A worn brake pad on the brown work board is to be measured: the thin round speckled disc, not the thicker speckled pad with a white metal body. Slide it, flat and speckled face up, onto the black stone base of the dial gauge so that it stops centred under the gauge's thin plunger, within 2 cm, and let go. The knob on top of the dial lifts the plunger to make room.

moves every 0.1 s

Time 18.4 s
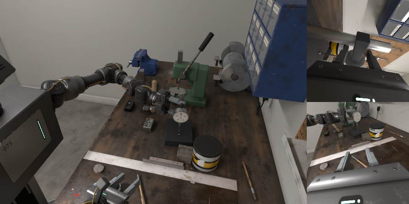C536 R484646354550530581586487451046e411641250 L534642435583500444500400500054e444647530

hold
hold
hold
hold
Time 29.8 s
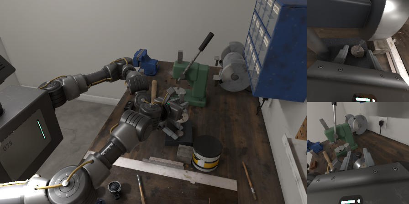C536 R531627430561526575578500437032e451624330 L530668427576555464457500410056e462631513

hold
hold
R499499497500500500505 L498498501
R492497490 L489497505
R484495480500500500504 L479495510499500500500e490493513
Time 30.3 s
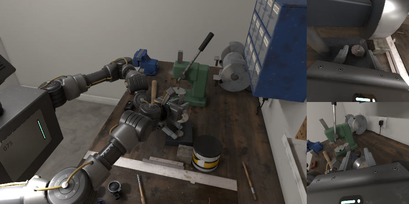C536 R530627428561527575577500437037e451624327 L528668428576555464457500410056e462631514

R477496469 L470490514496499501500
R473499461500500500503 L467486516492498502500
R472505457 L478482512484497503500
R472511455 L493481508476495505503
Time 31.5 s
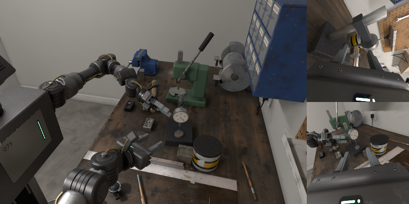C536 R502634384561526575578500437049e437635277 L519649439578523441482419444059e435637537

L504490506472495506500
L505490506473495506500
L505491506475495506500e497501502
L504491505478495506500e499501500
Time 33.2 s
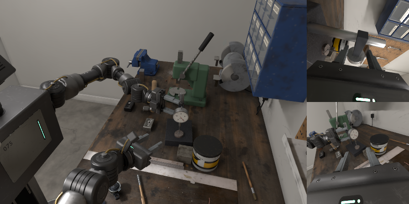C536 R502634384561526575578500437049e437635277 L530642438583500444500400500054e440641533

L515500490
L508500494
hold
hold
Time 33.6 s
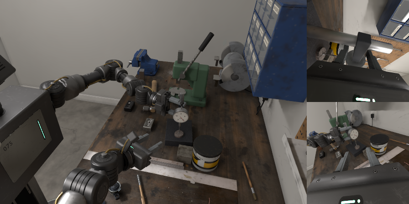C536 R502634384561526575578500437049e437635277 L534642435583500444500400500054e445643530

L499500501500500500460
L500500500500500500460
L500500500500500500460
hold
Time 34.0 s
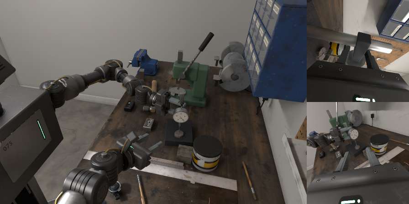C536 R502634384561526575578500437049e437635277 L534642435583500444500400500039e445643530

L499500500500500500461
hold
L499498500
L499494500
L500489500500499500500
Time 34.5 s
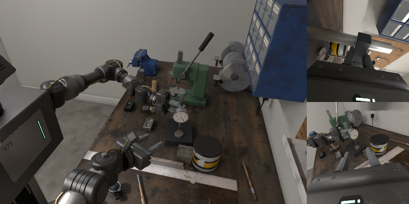C536 R502635384561526575578500437049e437635277 L534642435583500444500400500025e444643530

L501482501500498500500
L503475502500497499500
L505473502500494497500e506491497
L507477502498492497500e509493494
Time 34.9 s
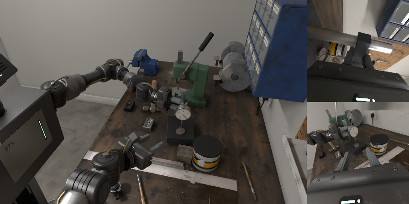C536 R503635385561527575578500437049e437635277 L537638437586502449501400498025e446640529

L508483502498491498500
L510487503498490499500
L512488505498488498500
L512492505499487498500
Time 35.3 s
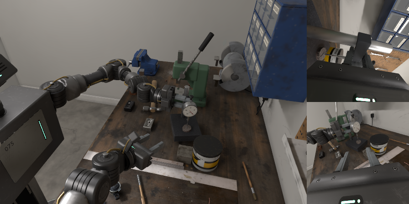C536 R503635385561527575578500437049e437635277 L542636438593501463501400499025e451639525

L513492507499486499500
L514491507499485499500
L513491506498485498500
L513491507498486498500
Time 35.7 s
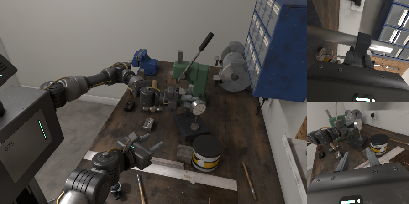C536 R503635385561527575578500437049e437635277 L550635442599501485501400499025e458641518

L512493507499486499500
L511491507499486499500
R496498499 L509491506499487499500
L507492505499488499500
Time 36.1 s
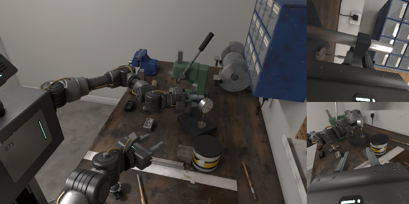C536 R503635385561527575578500437049e437635277 L556636445600501506501400500025e464641511

L506492504500490499500
L505492504500491498500
L504497504499492498500
L503501503500493499500
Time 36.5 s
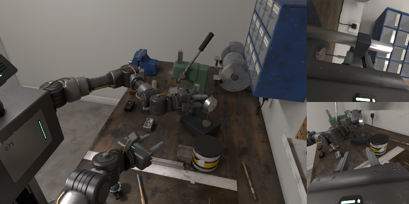C536 R503635385561527575578500437049e437635277 L560637448598501521501400500025e468637505

L500504500500496499500
L497504500
L496503500
L496503500501500499529
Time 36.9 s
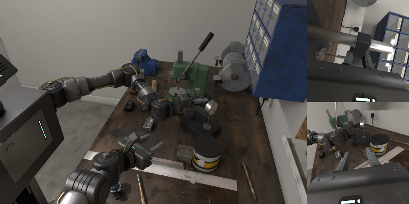C536 R503635385561527575578500437049e437635277 L561642449597501524501400501025e470635503

L497500499
hold
hold
L501505501
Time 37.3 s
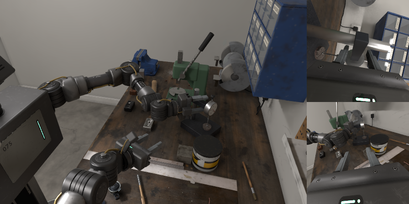C536 R502635384561526575578500437049e437635277 L560641448597500524500400500054e470634502

hold
L498500499500500500500
hold
hold
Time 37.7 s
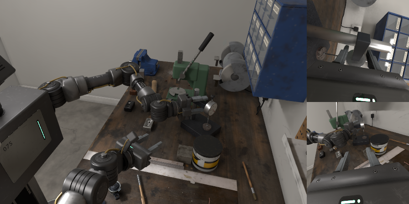C536 R502634384561526575578500437049e437635277 L560642448597500524500400500054e470634502

L491500497500501500503
L479499494500503500506
L469498492500506500500
L465497492500508500500
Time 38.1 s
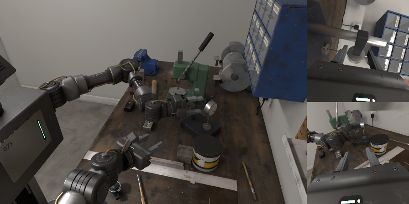C536 R502635384561526575578500437049e437635277 L553642446598500520500400500060e468629505

L467497494500511500500
L470496495500514500500
L475495497500514500500
L478496498500513501500e485479512
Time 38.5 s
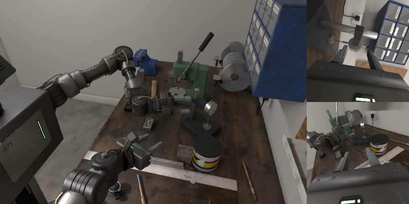C536 R502634384561526575578500437049e437635277 L540640444600500501500400500060e461614511

L482498498500510501500e488495512
L487499499500507500500e492501511
L493498499500504499500
hold
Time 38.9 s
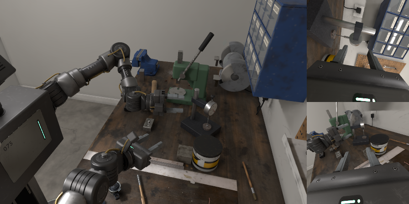C536 R502635384561526575578500437049e437635277 L534639443600500490500400500060e458613515

hold
L500500500500500500500
hold
hold
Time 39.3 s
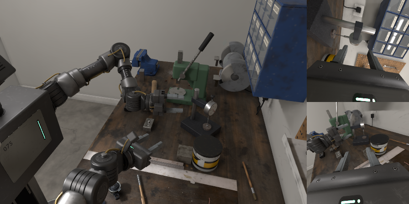C536 R502634384561526575578500437049e437635277 L534639443599500490500400500060e458614515

L500499500
hold
hold
hold
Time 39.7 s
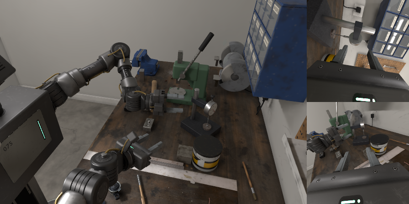C536 R502634384561526575578500437049e437635277 L534639443599500490500400500060e458613515

hold
hold
hold
hold
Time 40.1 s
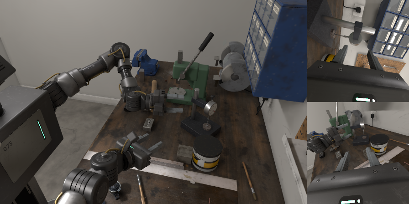C536 R502634384561526575578500437049e437635277 L534639443599500490500400500060e458613515

hold
hold
hold
hold
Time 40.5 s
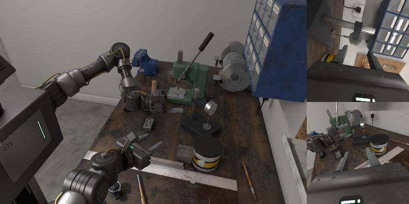C536 R502634384561526575578500437049e437635277 L534639443599500490500400500060e458613515

done
